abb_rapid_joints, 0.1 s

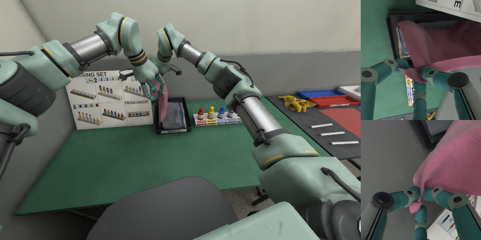R joints 94 16 -69 58 -141 93 79, 753 -100 226, 56 16 -81, -38 92 -8, 14, tips 0 -8 146, 6 6 146, -25 14 146. L joints 105 6 -85 64 -109 101 49, 594 -65 226, 14 -29 -95, 94 34 4, 15, tips 0 8 147, 25 -14 147, -8 -6 146. Torso joints 265. Base. Head -17 43. Camera 107 -25 506, 70 -22 -69, -30 -96 0
T_ROB_R: MoveAbsJ [94.4,15.6,-69.4,57.6,-141.0,92.9,78.6], vmax, fine, tool0;
T_ROB_R: g_MoveTo 14.0;
T_ROB_R: Set_thumb [0.0,-7.9,146.4];
T_ROB_R: Set_index [5.5,6.3,145.6];
T_ROB_R: Set_middle [-24.9,14.3,146.3];
T_ROB_L: MoveAbsJ [105.1,5.7,-84.8,63.9,-109.3,100.6,48.8], vmax, fine, tool0;
T_ROB_L: g_MoveTo 14.7;
T_ROB_L: Set_thumb [0.0,7.7,146.6];
T_ROB_L: Set_index [24.8,-14.2,146.7];
T_ROB_L: Set_middle [-7.7,-6.1,146.4];
Set_torso [265.4];
Set_base [0.0,0.0,0.0];
Set_head [-17.2,43.0];

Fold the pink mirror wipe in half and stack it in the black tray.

T_ROB_R: MoveAbsJ [93.4,17.5,-69.8,59.9,-141.0,92.5,77.9], vmax, fine, tool0;
T_ROB_R: g_MoveTo 0.0;
T_ROB_R: Set_thumb [0.0,-3.9,144.0];
T_ROB_R: Set_index [3.8,2.2,144.0];
T_ROB_R: Set_middle [-25.0,14.3,146.2];
T_ROB_L: MoveAbsJ [104.2,4.3,-85.0,63.4,-109.6,100.0,49.7], vmax, fine, tool0;
T_ROB_L: g_MoveTo 0.0;
T_ROB_L: Set_thumb [0.0,4.6,145.4];
T_ROB_L: Set_index [24.7,-14.7,146.9];
T_ROB_L: Set_middle [-3.5,-2.2,144.6];
Set_base [0.0,-0.1,0.0];
Set_head [-17.3,43.0];
